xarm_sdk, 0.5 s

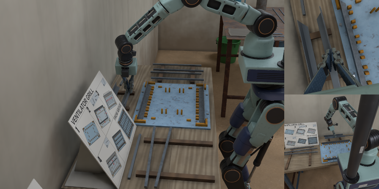R 628 57 64, 0 -35 -94, -100 -1 0, 2. Base. Camera 334 1696 860, 12 -89 -45, -99 -13 -2
arm.set_servo_cartesian([627.6, 56.6, 63.7, -180.0, -20.4, -89.5])
arm.set_gripper_position(15)
base.move(0.0, 0.0, 0.0)

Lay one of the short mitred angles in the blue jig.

arm.set_servo_cartesian([576.2, 12.1, 87.1, -180.1, -20.5, -70.3])
arm.set_gripper_position(0)
base.move(0.1, -0.1, 0.0)
